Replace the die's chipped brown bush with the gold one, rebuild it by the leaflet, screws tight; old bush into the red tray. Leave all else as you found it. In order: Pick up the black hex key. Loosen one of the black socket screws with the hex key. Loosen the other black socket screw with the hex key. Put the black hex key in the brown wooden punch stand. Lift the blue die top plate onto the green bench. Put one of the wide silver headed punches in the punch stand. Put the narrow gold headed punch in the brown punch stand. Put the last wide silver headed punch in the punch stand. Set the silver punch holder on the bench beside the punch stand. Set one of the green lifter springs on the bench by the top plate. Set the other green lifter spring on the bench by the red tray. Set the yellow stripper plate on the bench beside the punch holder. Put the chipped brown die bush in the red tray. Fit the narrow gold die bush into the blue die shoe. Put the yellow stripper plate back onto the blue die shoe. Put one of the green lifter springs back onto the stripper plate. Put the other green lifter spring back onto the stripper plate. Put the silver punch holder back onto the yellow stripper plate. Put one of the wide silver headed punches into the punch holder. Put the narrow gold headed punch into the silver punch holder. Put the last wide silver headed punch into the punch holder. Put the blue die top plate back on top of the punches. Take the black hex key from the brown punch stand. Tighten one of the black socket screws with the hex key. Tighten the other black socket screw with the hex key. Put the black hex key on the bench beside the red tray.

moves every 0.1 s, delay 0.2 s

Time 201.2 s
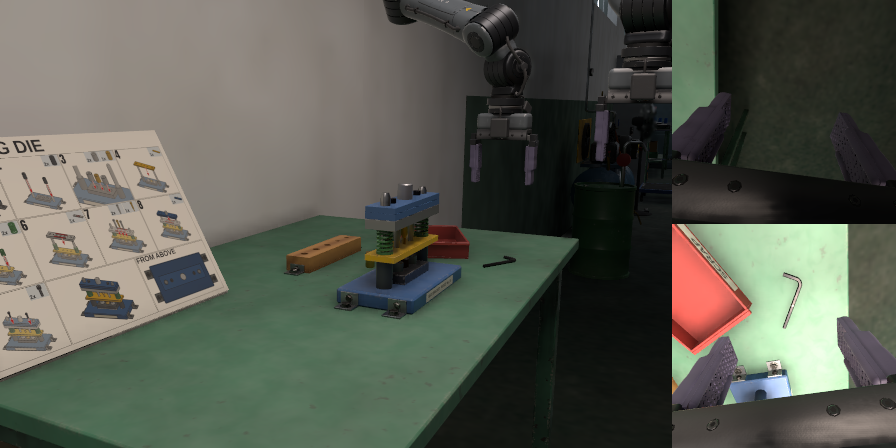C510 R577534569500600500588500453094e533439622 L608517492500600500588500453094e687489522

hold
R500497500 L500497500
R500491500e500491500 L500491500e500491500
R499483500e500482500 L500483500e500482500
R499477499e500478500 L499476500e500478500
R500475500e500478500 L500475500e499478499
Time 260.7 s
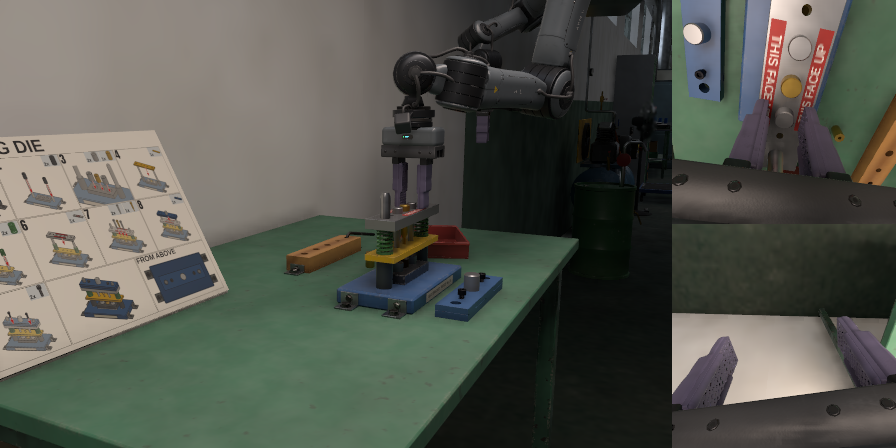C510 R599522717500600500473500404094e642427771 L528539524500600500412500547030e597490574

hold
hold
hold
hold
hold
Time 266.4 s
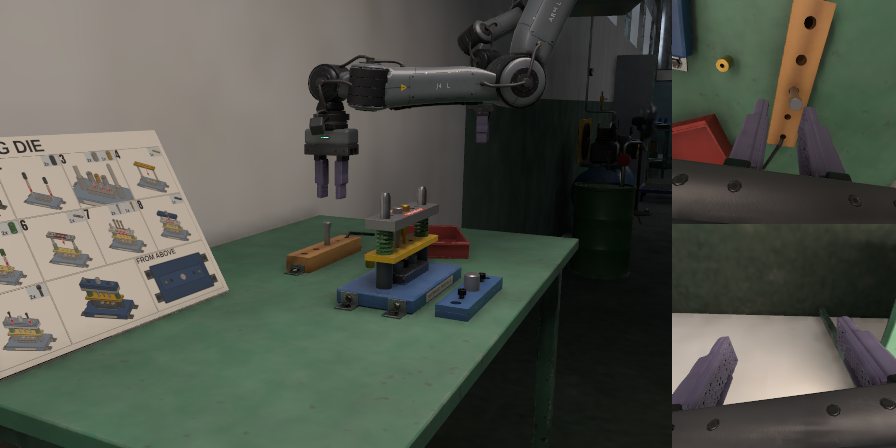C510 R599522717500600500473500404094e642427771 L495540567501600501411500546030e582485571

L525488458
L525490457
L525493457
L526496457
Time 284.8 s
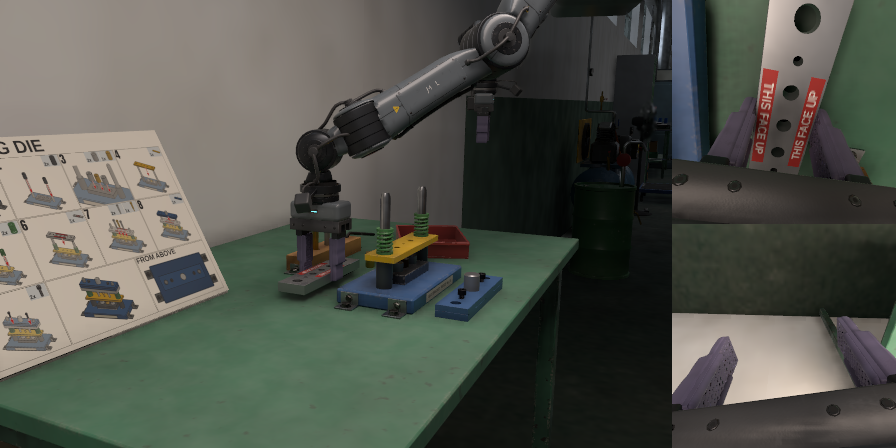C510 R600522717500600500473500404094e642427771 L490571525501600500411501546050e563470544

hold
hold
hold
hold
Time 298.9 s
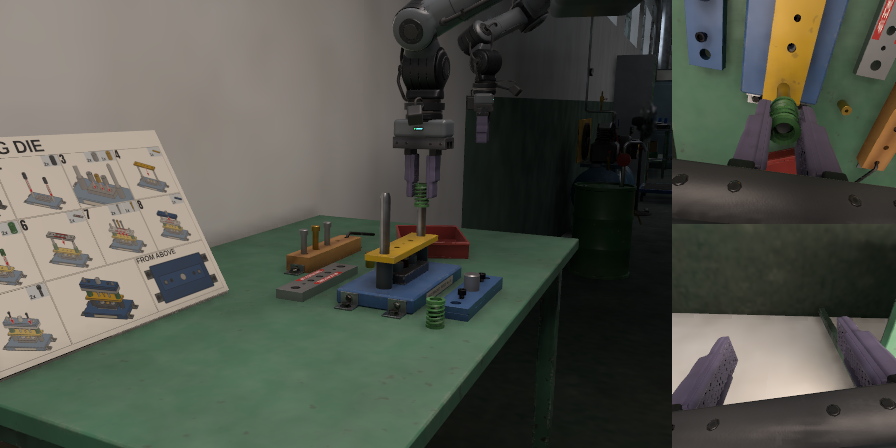C510 R599522717500600500473500404094e642427771 L534534535500600500411500546026e586434494

L491492521e490518509
L486501534e481530518
L481504543e472531525
L480507545e468526528
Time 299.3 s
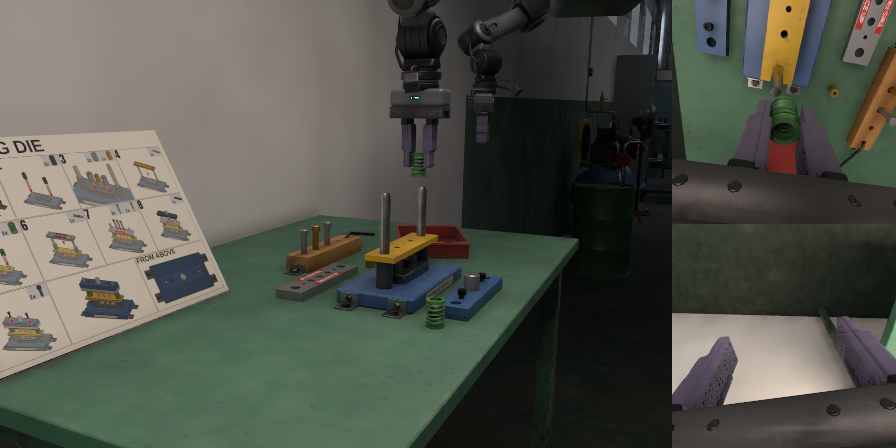C510 R599522717500600500473500404094e642427771 L532523540500600500411500546026e583431494

L481512543e467520529
L482518541e469515529
L483524539e471512529
L485532533e475510528
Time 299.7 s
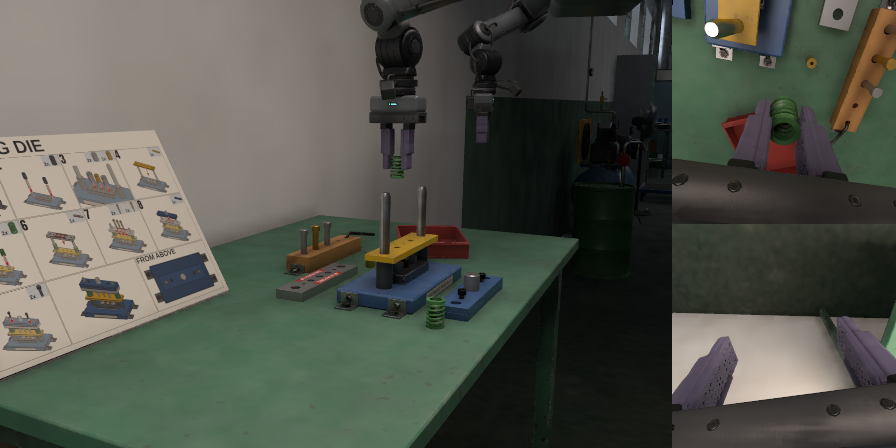C510 R599522717500600500473500404094e642427771 L524527559500600500412501547026e570443506

L488538527e483515527
L491541521e492519525
L494544516
L495547510
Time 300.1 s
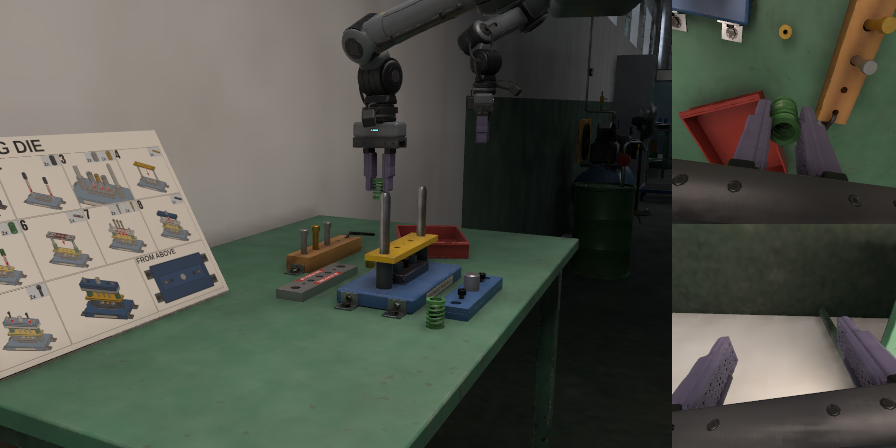C510 R599522717500600500473500404094e642427771 L517540574501600499412501547026e559448519

L497548506
L500541502
L501531500
L500517499
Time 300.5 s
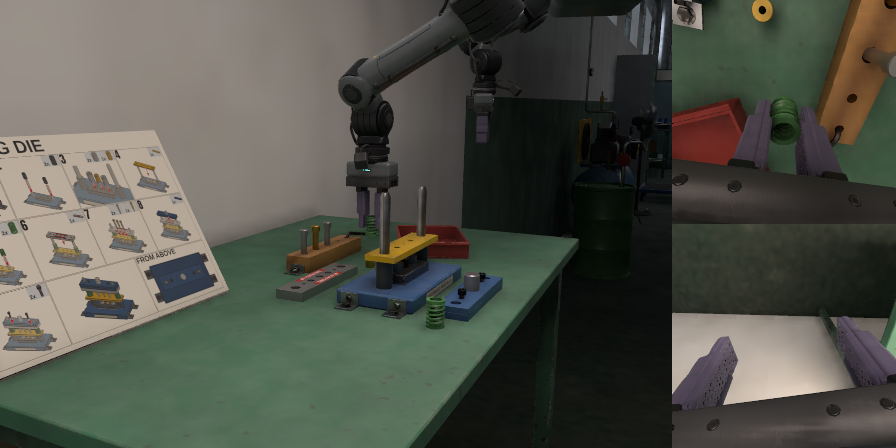C510 R599522717500600500473500404094e642427771 L514561579501600499412501547026e557457530

L500507500500500501517
hold
L501501499
hold
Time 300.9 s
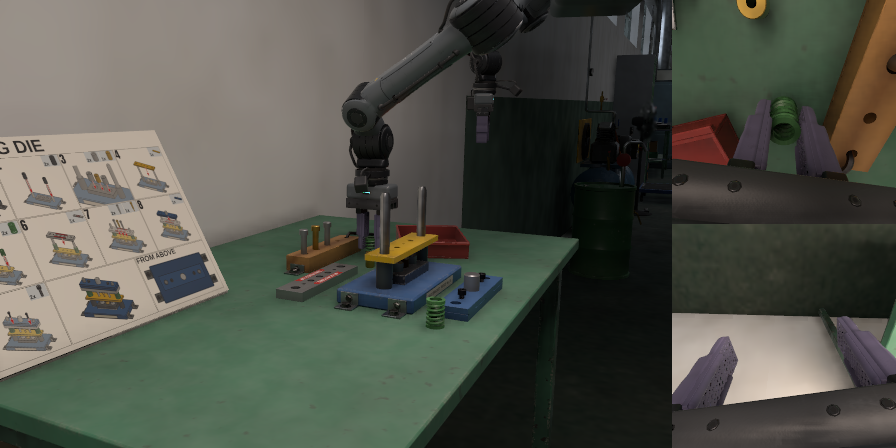C510 R599522717500600500473500404094e642427771 L514569579500600500412500547026e558461533

hold
hold
hold
hold
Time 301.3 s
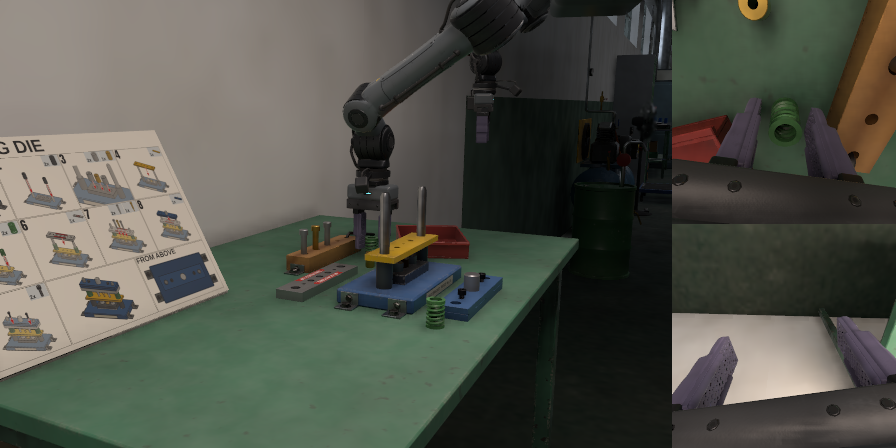C510 R599522717500600500473500404094e642427771 L515570579500600500412500547043e559461533

L500486500
L500473500
L499470499
L500474500
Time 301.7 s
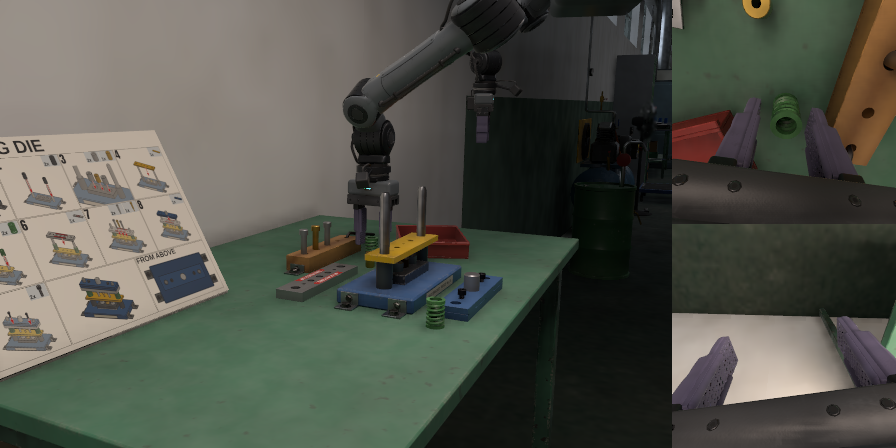C510 R599522717500600500473500404094e642427771 L515565579499600500411500547043e558460532

L500485501
L500495500
L501500500
hold
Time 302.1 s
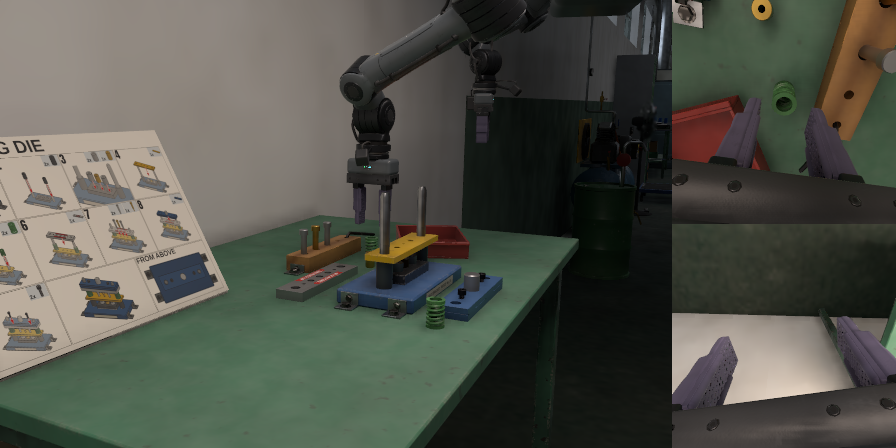C510 R599522717500600500473500404094e642427771 L514556579499600500412500547043e558456527

Le503504501
Le508511503
Le512515504
Le514517505
L499500500e514517506
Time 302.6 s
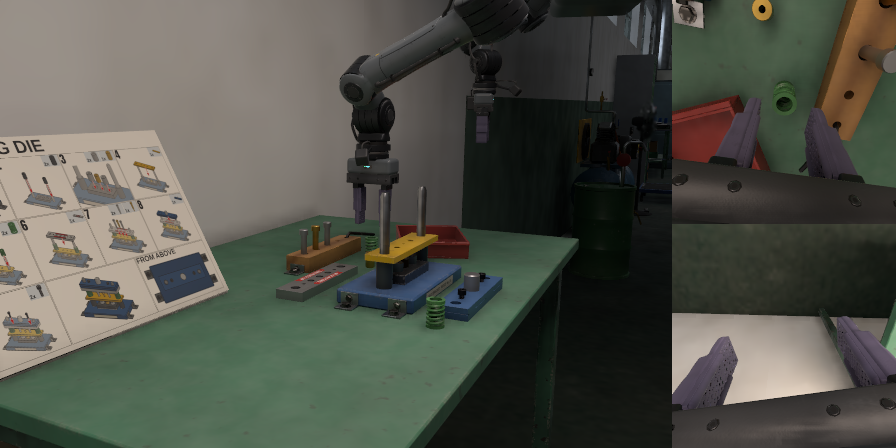C510 R599522717500600500473500404094e642427771 L514556579500600500411500547043e560458528

Le514517508
Le515517509
Le515517510
L501500500500500500500e515517511
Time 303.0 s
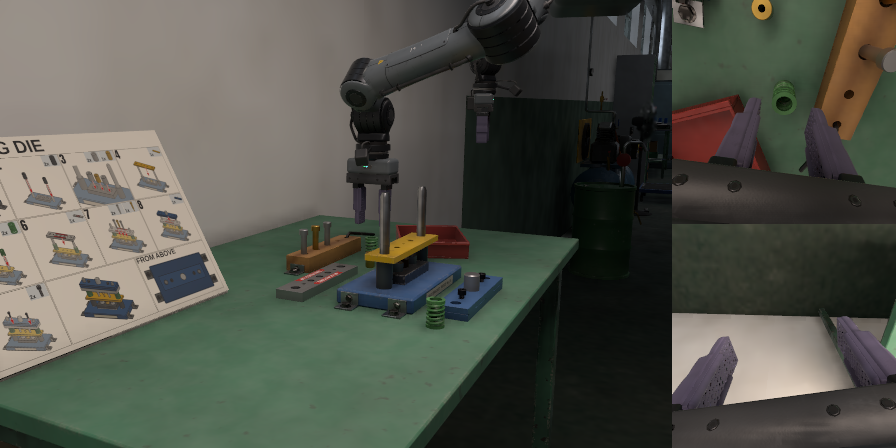C510 R599522717500600500473500404094e642427771 L514556579500600500411500547043e566466530

Le515516513
Le515516515
Le513514514
L500501500
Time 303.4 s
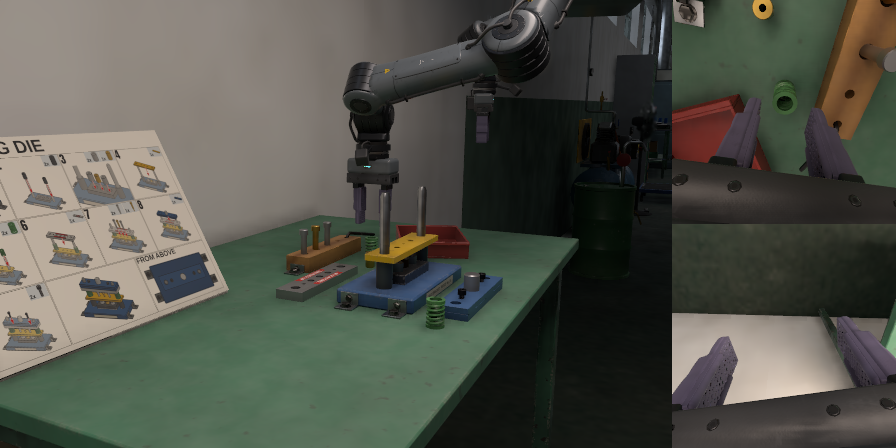C510 R599522717500600500473500404094e642427771 L515556579500600500411500547043e573473535

hold
hold
hold
L496493492500500500523
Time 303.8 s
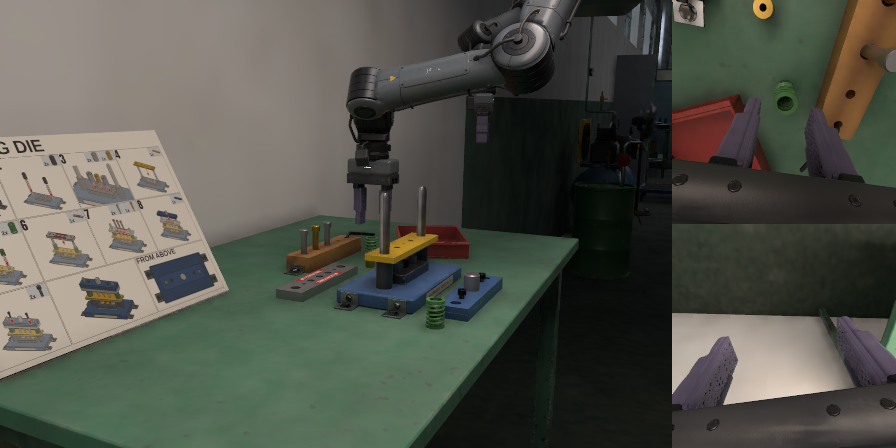C510 R599522717500600500473500404094e642427771 L515557579500600500411500546043e576477539

L491486481e490487485
L485485468e484477473
L484488458e484471467
L488491453e489470466
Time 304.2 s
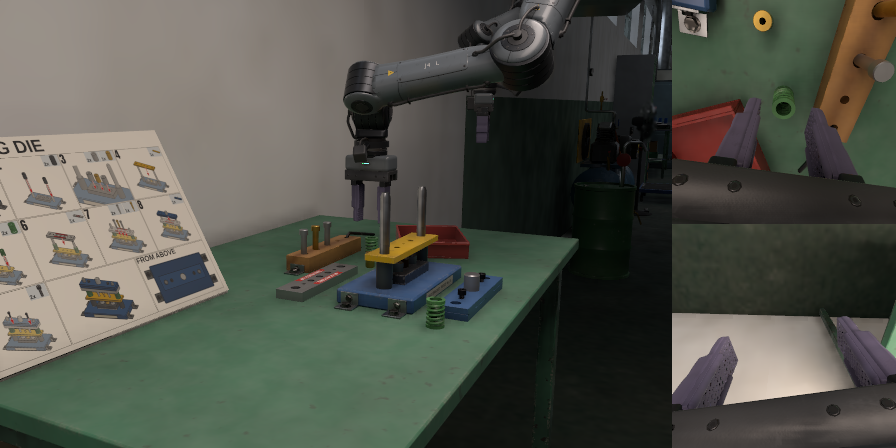C510 R599522717500600500473500404094e642427771 L513554575500600500411500546043e574474536

L492494451e497475471
L497496451
L503497451
L510498452
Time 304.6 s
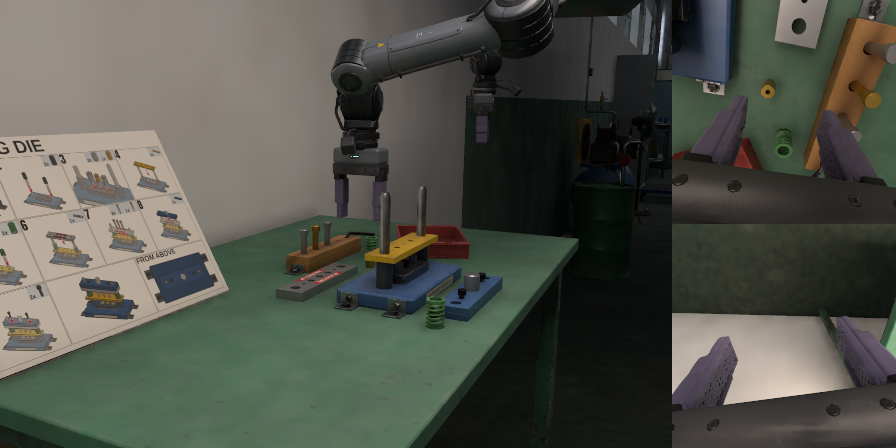C510 R599522717500600500473500404094e642427771 L507549555500600500411500546066e570462522

L516498454
L523499457
L527500460
L528504465
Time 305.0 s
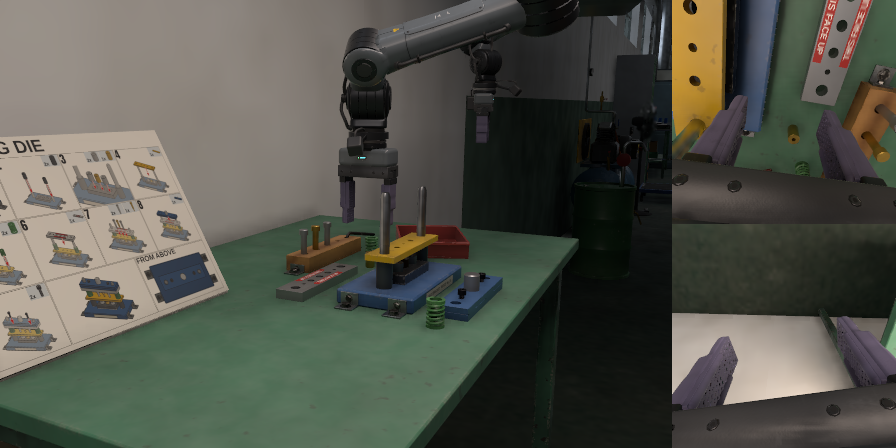C510 R599522717500600500473500404094e642427771 L511548534500600500411500546066e576455510

L525510472
L516516484
L506518495
L501512500
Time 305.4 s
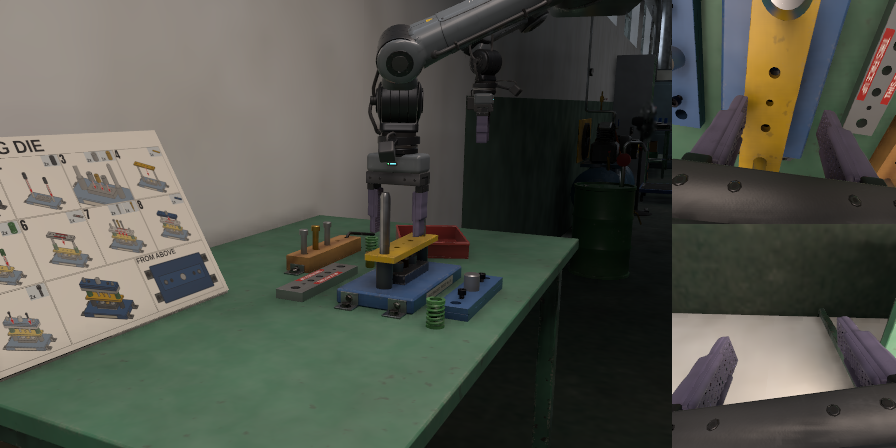C510 R599522717500600500473500404094e642427771 L523550519500600500412500547066e586447500

L500504500
hold
L500500501500500500460
L500500501500500500460
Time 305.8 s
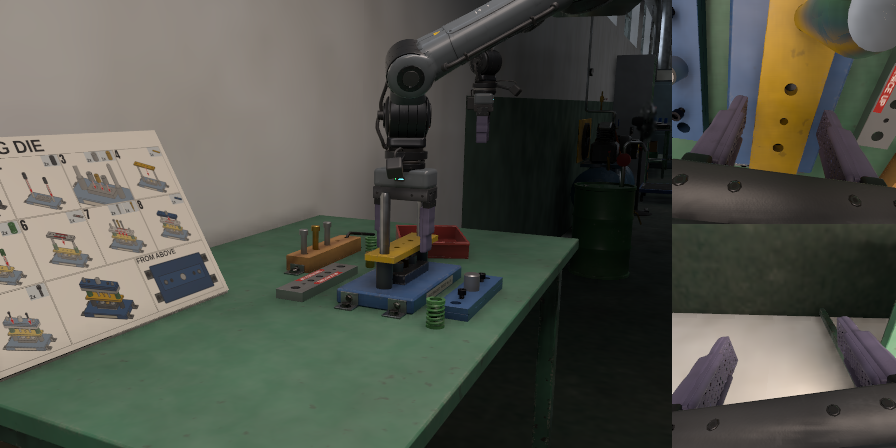C510 R599522717500600500473500404094e642427771 L525555517500600500411500546066e587449501

L500500500500500500460
L500500500500500500460
L500500500500500500460
L500500500500500500490
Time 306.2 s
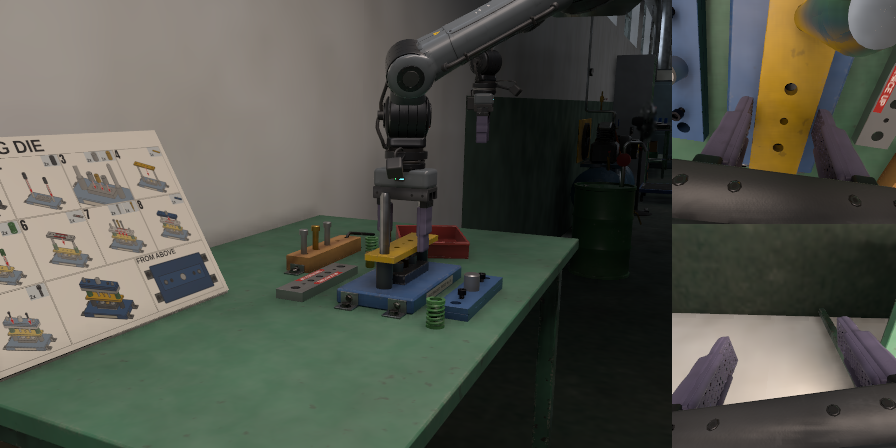C510 R599522717500600500473500404094e642427771 L525556518500600500411500546050e587449501

L500500500500500500490
L500500500500500500490
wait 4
Le504508503
L499500500e511519509
Le515526514
Le515529517
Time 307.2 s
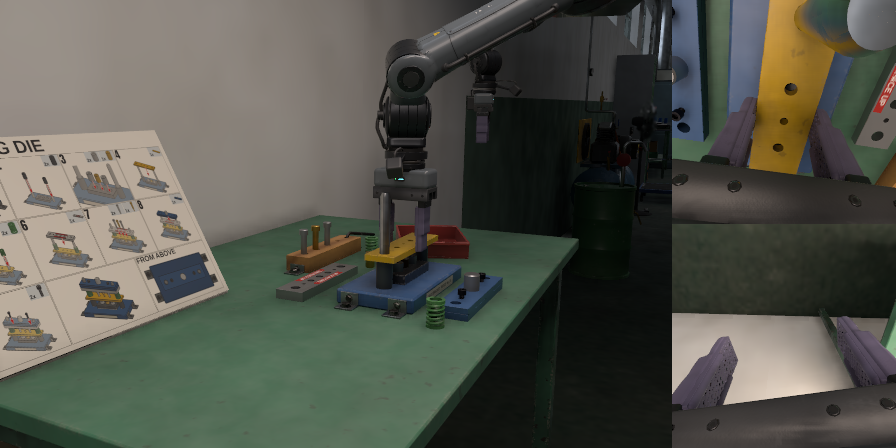C510 R599522717500600500473500404094e642427771 L525556518500600500411500547050e587450502

Le514529520
Le512529523
Le510528526
Le508527528
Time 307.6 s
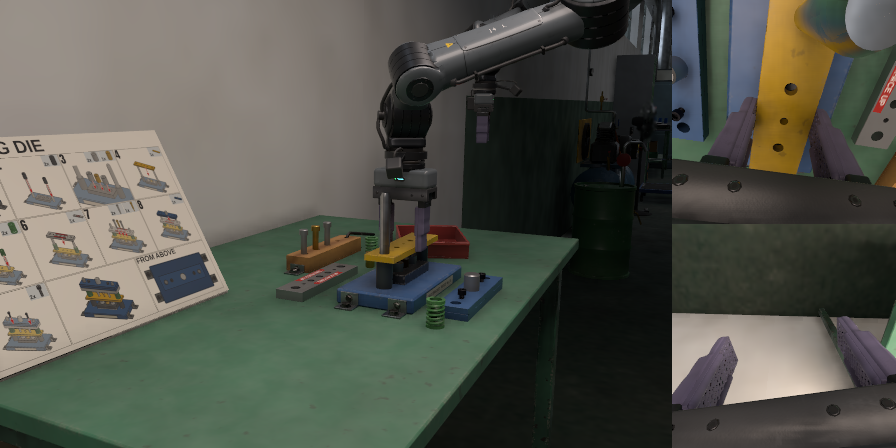C510 R599522717500600500473500404094e642427771 L525556518500600500412500547050e594462509

Le506525530
Le504524532
Le501522534
Le500520534
